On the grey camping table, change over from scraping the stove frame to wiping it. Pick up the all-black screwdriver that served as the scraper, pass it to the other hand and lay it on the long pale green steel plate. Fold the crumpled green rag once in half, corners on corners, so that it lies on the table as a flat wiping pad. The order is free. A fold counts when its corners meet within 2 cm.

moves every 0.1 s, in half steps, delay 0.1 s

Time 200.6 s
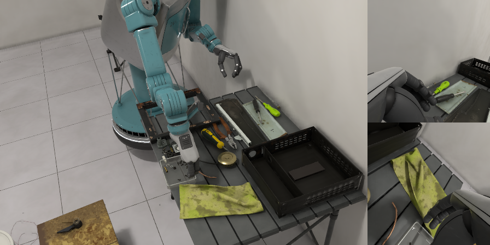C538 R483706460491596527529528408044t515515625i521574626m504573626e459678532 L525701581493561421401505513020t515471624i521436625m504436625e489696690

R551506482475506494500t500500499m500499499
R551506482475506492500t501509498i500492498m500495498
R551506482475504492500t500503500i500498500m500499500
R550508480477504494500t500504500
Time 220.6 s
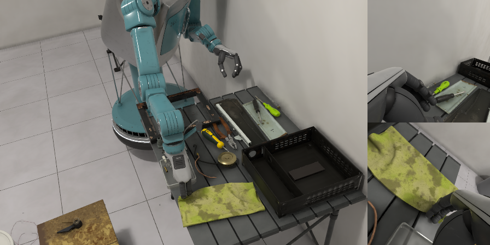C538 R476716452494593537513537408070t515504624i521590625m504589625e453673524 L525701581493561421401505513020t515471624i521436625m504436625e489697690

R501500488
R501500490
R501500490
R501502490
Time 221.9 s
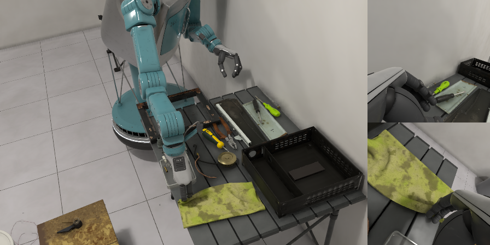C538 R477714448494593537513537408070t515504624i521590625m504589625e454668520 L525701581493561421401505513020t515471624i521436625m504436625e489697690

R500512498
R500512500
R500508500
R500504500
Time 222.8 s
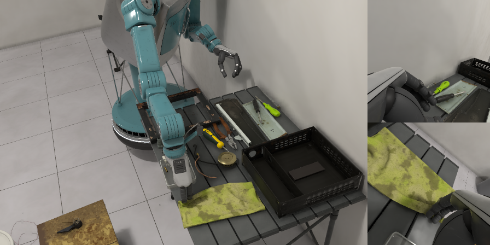C538 R477716448494593537513537408070t515504624i521590625m504589625e454668520 L525701581493561421401505513020t515471624i521436625m504436625e489697690

R499494512
R499488510498500500500
R499482506496500498500
R496472504492500499500
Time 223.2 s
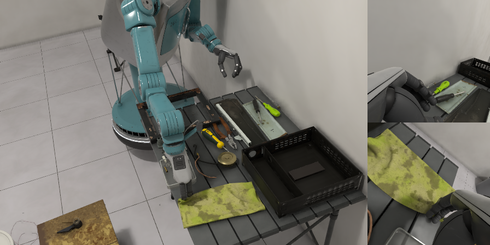C538 R477714450495593535514536408070t515504624i521590625m504589625e453671523 L525701581493561421401505513020t515471624i521436625m504436625e489697690

R496466504490498499500
R490472497486490495500
R483486489485478491500
R478498482483470491500
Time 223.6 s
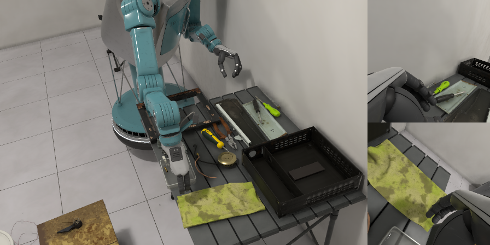C538 R475709449496597526522526406070t515504624i521590625m504589625e449674525 L525701581492561421401505513020t515471624i521436625m504436625e489697690

R476502476483468491500
R474506474483470489500
R472506474483470489500
R472506476483468489500
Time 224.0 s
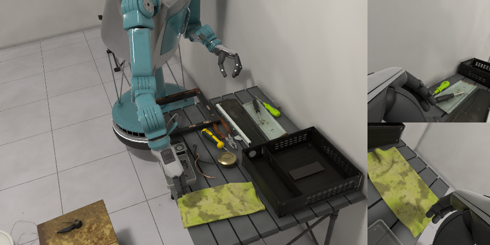C538 R470710444498599514541514410070t515504624i521590625m504589625e444675526 L525701581492561421401505513020t515471624i521436625m504436625e489697690

R474506476481468490500
R474504474481470490500
R472506474483470491500
R472506476483468491500
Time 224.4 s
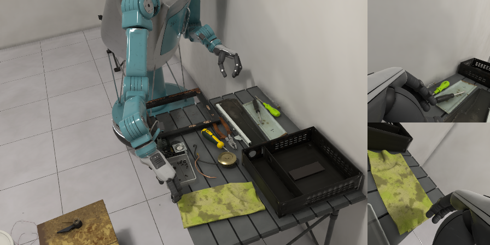C538 R464711438504600500564498423070t515504624i521590625m504589625e437673524 L525701581492561421401505513020t515471624i521436625m504436625e489697690

R474506476483470491500
R480504480485478491500
R487502487490486495500
R494500495496492496500
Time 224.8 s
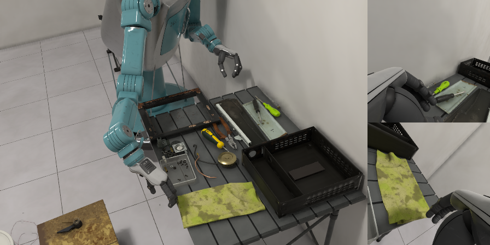C538 R460712434510599492575487435070t515504624i521590625m504589625e434670522 L525701581493561421401505513020t515471624i521436625m504436625e489697690

hold
R500500500500500500500
hold
hold
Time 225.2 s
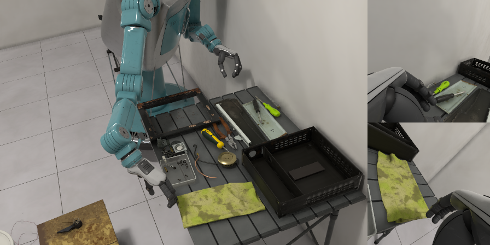C538 R460711433511599491576486437070t515504624i521590625m504589625e434669521 L525701581493561421401505513020t515471624i521436625m504436625e489697690

R498492500
R496482502
R494466504500498500500
R495454506500496500500
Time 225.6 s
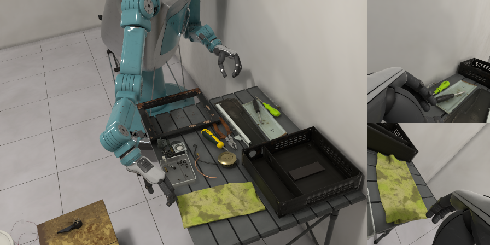C538 R459709434511599491576486437070t515504624i521590625m504589625e433669521 L525701581493561421401505513020t515471624i521436625m504436625e489697690

R493446507
R493446507500498500500
R493448507500498500500e498492494
R493450507500496500500
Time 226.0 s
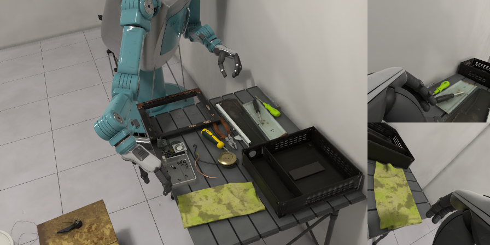C538 R458697435511599491577486438070t515504624i521590625m504589625e431668521 L525701581493561421401505513020t515471624i521436625m504436625e489696690

R494460504
R496474502
R498486502
hold
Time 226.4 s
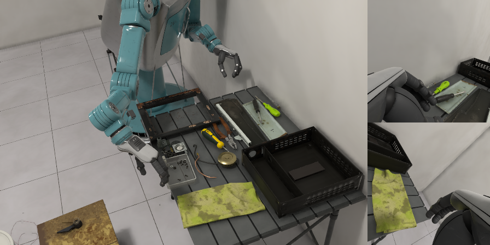C538 R457691436511599491578486439070t515504624i521590625m504589625e430667520 L525701581493561421401505513020t515471624i521436625m504436625e489696690

R500500500
hold
hold
R507508507504500504500
R511520515507500507500
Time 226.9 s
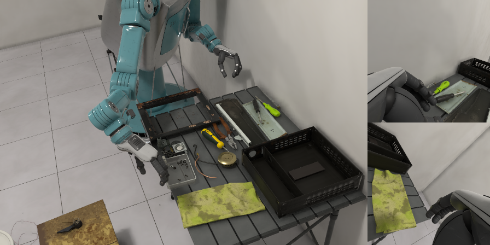C538 R457691436510599492578487439070t515504624i521590625m504589625e430667520 L525701581493561421401505513020t515471624i521436625m504436625e489696690

R520534526509502511500
R525544536511504515500
R530552544513504517500
R530554544516502519500
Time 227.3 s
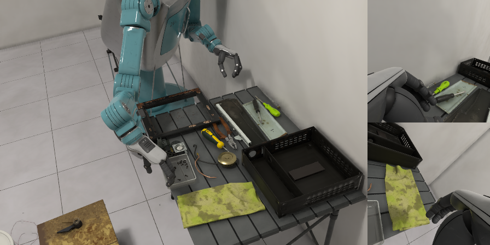C538 R461700444500600500578500437070t515504624i521590625m504589625e431672524 L525701581493561421401505513020t515471624i521436625m504436625e489696690

R529552540515502517500
R525548534513502515500
R516544523507502509500
R507538511502500504500
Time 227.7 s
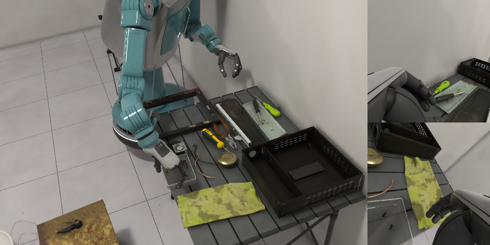C538 R466709451490599508576513437070t515504624i521590625m504589625e433674526 L525701581493561421401505513020t515471624i521436625m504436625e489696690

R500534504
R500532500
R500526500
R500518500
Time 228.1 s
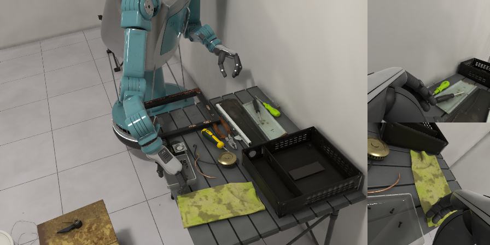C538 R466716451489599509576514437070t515504624i521590625m504589625e434676528 L525701581493561421401505513020t515471624i521436625m504436625e489696690

R500512498
R500510498
R501506494
R501502492
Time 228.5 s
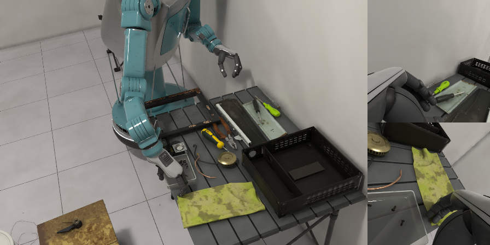C538 R466718451489599509576514437070t515504624i521590625m504589625e434677528 L525701581493561421401505513020t515471624i521436625m504436625e489696690

R503500488
R503500486
R503498484
R503498484
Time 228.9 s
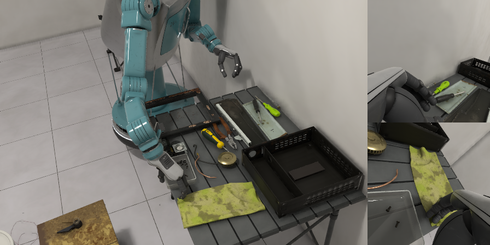C538 R467719449489599509576514437070t515504624i521590625m504589625e435675526 L525701581493561421401505513020t515471624i521436625m504436625e489696690

R503500484
R503500484
R501500490
R502500496
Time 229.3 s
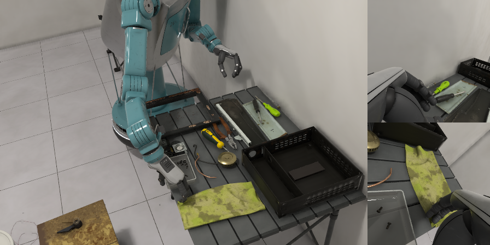C538 R467718445489599509576514437070t515504624i521590625m504589625e437672523 L525701581493561421401505513020t515471624i521436625m504436625e489696690

hold
R500500500
hold
R500498500
R502496500
R504494496
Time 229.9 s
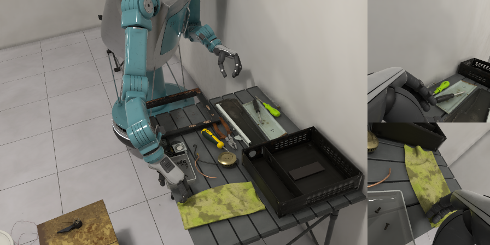C538 R468718445489599508576514437070t515504624i521590625m504589625e437672523 L525701581493561421401505513020t515471624i521436625m504436625e489696690

R505496492
R505498490
R505500490
R503502492
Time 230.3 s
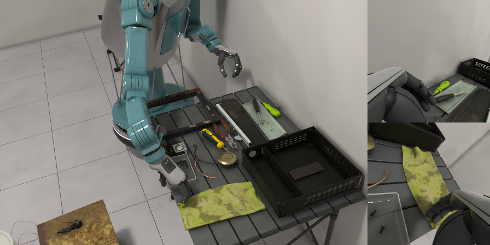C538 R469718443489599509576514437070t515504624i521590625m504589625e438670522 L525701581493561421401505513020t515471624i521436625m504436625e489696690

R501504494
hold
hold
R500494500
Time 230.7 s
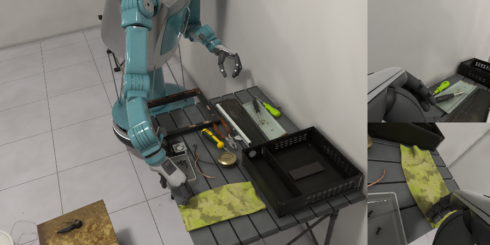C538 R469718442489599509576514437070t515504624i521590625m504589625e439669521 L525701581493561421401505513020t515471624i521436625m504436625e489696690

R498488500
R496478498
R494468497
R489466491498500496500
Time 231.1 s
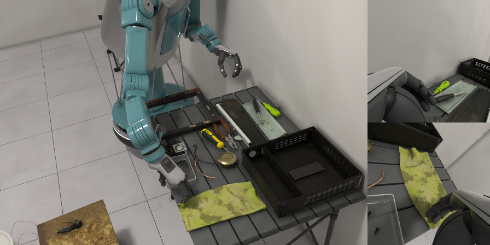C538 R468715442489599508576514437070t515504624i521590625m504589625e439669520 L525701581493561421401505513020t515471624i521436625m504436625e489696690

R481476484493500491500
R472488474487500483500
R465498469482500477500
R465504471482500479500
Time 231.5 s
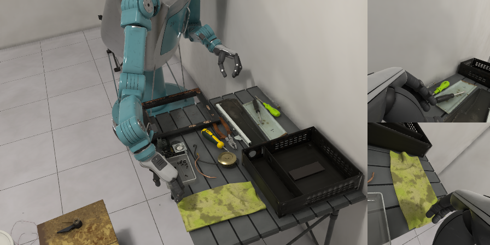C538 R463711437500600500577500436070t515504624i521590625m504589625e435668520 L525701581492561421401505513020t515471624i521436625m504436625e489696690

R474504476487500485500
R485502485491500491500
hold
R498502498
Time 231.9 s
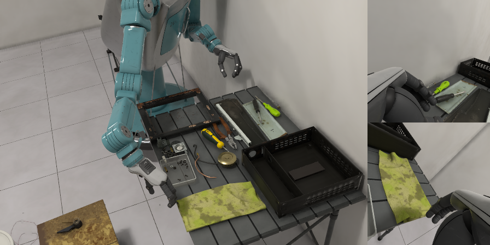C538 R460711433508599493577489437070t515504624i521590625m504589625e433667520 L525701581493561421401505513020t515471624i521436625m504436625e489696690

hold
R500500500
hold
R500492502
R498482502
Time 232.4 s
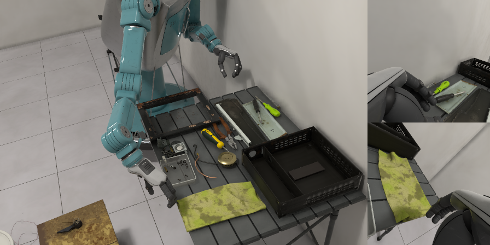C538 R460711433508599493577489437070t515504624i521590625m504589625e433668520 L525701581493561421401505513020t515471624i521436625m504436625e489696690

R496466504500498500500
R494454504e498500498
R494448504500498498500
R494448504500498498500
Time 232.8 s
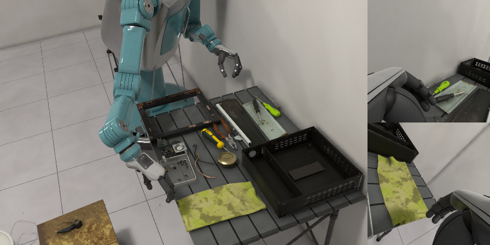C538 R459705434508599493577489437070t515504624i521590625m504589625e432668520 L525701581493561421401505513020t515471624i521436625m504436625e489696690

R494448504500496498500
R494450504
R496462502500498500500
R496474502
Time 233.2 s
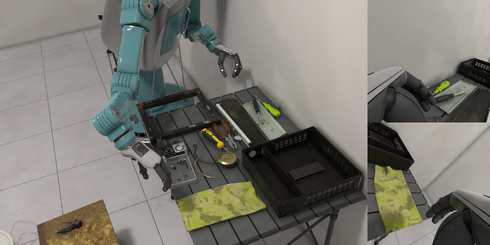C538 R458694435509599493578488439070t515504624i521590625m504589625e431666519 L525701581493561421401505513020t515471624i521436625m504436625e489697690

hold
R500496500
hold
hold
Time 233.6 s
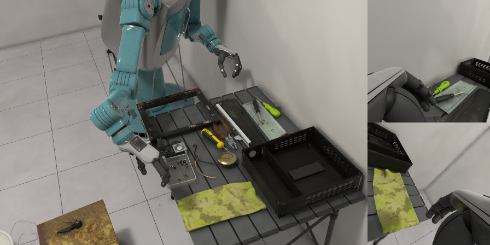C538 R457690435509599493578488439070t515504624i521590625m504589625e430665519 L525701581493561421401505513020t515471624i521436625m504436625e489697690

hold
hold
hold
hold
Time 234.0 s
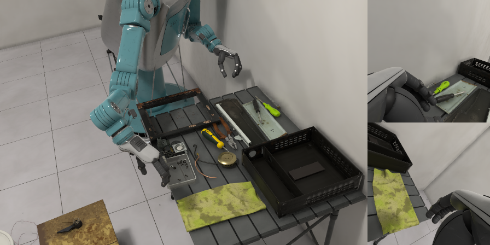C538 R458690435509599493578488439070t515504624i521590625m504589625e430665519 L525701581493561421401505513020t515471624i521436625m504436625e489697690

hold
hold
hold
hold
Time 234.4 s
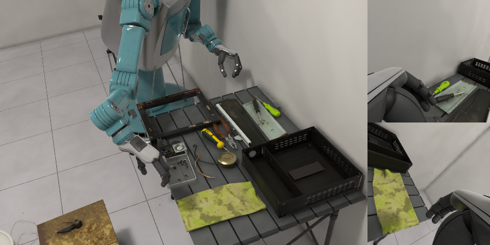C538 R458690435509599493578488439070t515504624i521590625m504589625e430665519 L525701581493561421401505513020t515471624i521436625m504436625e489697690

done
